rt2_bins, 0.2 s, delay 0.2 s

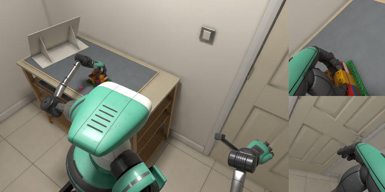R 470 -356 330, 27 0 -96, 96 1 27, 96, tips 15 -12 123, 21 106 124, 4 106 125, -13 107 122, -28 104 102. L 312 641 81, 2 -1 -100, -97 -25 -1, 29, tips 15 -23 124, 24 -67 125, 6 -67 125, -10 -43 56, -22 -42 51. Base. Camera -93 -444 1071, 40 56 -73, 82 -57 2

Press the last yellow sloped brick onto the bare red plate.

0 128 128 128 128 128 128 0 128 128 128 128 128 128 128 128 128 128 128 128 128 128 128 128 128 140 128 128 128 150 128 131 128 127 124 128 128 125 128 128 128 130 128 129 129 128 128 128
